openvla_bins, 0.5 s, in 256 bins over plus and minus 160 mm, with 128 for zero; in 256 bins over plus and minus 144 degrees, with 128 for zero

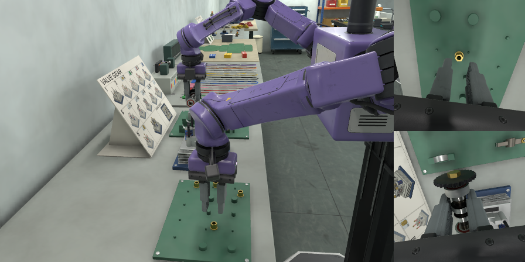R -15 -115 1155, 3 92 39, 99 3 -13, 25. L 36 163 720, 3 92 39, -97 -7 23, 24. Base. Camera 496, -3 -92 -39

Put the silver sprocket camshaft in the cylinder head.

147 155 46 128 128 128 42 128 128 128 128 128 128 65 128 128 128
